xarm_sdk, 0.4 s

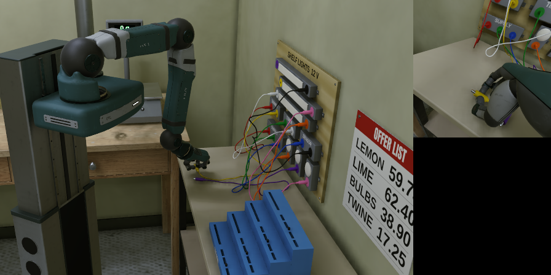R 205 431 14, -23 32 -92, 75 66 3, 1, tips 18 35 106, 19 56 108, 7 45 63. Base. Camera 879 -1002 854, -37 83 -41, 91 41 2
arm.set_servo_cartesian([205.2, 431.4, 13.7, 177.8, -23.0, 131.8])
arm.set_gripper_position(5)
arm.move_thumb(18.4, 34.6, 106.0)
arm.move_index(19.4, 55.5, 108.2)
arm.move_middle(6.8, 44.8, 62.9)
base.move(0.0, 0.0, 0.0)

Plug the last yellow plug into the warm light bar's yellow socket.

arm.set_servo_cartesian([196.2, 449.5, 3.0, 179.6, -38.1, 119.8])
arm.set_gripper_position(2)
arm.move_thumb(18.4, 43.4, 101.9)
arm.move_index(20.6, 46.7, 102.8)
arm.move_middle(6.8, 44.6, 63.3)
